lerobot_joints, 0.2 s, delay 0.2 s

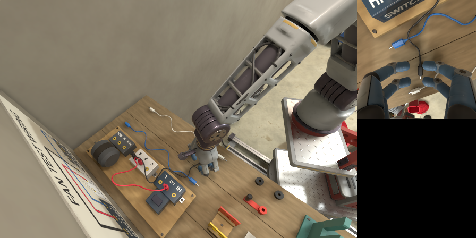R joints -35 31 111 -2 36 87, 718 295 40, 3 0 -100, 63 -78 2, 23, tips 18 -20 130, 18 19 131, -18 20 131, -18 -19 131. Torso joints 395. Base. Camera 711 554 655, 18 -57 -80, -97 -24 -5
{"j1.pos": -34.9, "j2.pos": 31.3, "j3.pos": 111.4, "j4.pos": -1.6, "j5.pos": 35.6, "j6.pos": 87.1, "grip.pos": 18, "thumb_x.pos": 18.3, "thumb_y.pos": -19.5, "thumb_z.pos": 130.4, "index_x.pos": 18.4, "index_y.pos": 19.4, "index_z.pos": 130.6, "middle_x.pos": -18.4, "middle_y.pos": 19.6, "middle_z.pos": 130.9, "ring_x.pos": -18.4, "ring_y.pos": -19.2, "ring_z.pos": 130.7, "t1.pos": 394.8, "forward.pos": 0.0, "left.pos": 0.0, "turn_left.pos": 0.0}

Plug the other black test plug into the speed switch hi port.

{"j1.pos": -33.3, "j2.pos": 31.9, "j3.pos": 110.6, "j4.pos": 0.3, "j5.pos": 35.4, "j6.pos": 83.5, "grip.pos": 18, "thumb_x.pos": 18.3, "thumb_y.pos": -19.5, "thumb_z.pos": 130.4, "index_x.pos": 18.4, "index_y.pos": 19.3, "index_z.pos": 130.6, "middle_x.pos": -18.4, "middle_y.pos": 19.6, "middle_z.pos": 130.8, "ring_x.pos": -18.4, "ring_y.pos": -19.1, "ring_z.pos": 130.8, "t1.pos": 394.8, "forward.pos": 0.0, "left.pos": 0.0, "turn_left.pos": 0.0}
